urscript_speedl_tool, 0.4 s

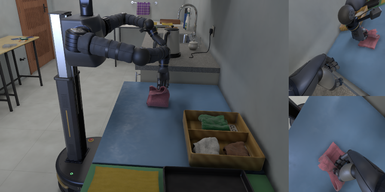R 99 569 1289, -12 60 -79, 9 80 59, 0, tips 17 44 122, 20 60 126, 4 56 125, -13 52 122, -28 53 109. L 109 447 1604, 0 100 0, -78 0 62, 30, tips 15 -24 124, 21 -69 125, 4 -70 125, -13 -70 121, -28 -71 110. Base. Camera 670, 1 43 90, 100 -2 0

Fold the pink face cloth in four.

speedl(in_tool([-0.003, 0.099, 0.005, 0.32, 0.00, 0.01]), a=5) # right
rq_move(255) # right
set_thumb([0.000, 0.000, 0.000]) # right
set_index([0.000, 0.000, 0.000]) # right
set_middle([0.000, 0.000, 0.000]) # right
set_ring([0.000, 0.000, 0.000]) # right
set_little([0.000, 0.000, 0.000]) # right
speedl(in_tool([0.000, 0.000, 0.000, 0.00, 0.00, 0.00]), a=5) # left
rq_move(176) # left
set_thumb([0.000, 0.000, 0.000]) # left
set_index([0.000, 0.000, 0.000]) # left
set_middle([0.000, 0.000, 0.000]) # left
set_ring([0.000, 0.000, 0.000]) # left
set_little([0.000, 0.000, 0.000]) # left
set_base([0.000, 0.000, 0.000])
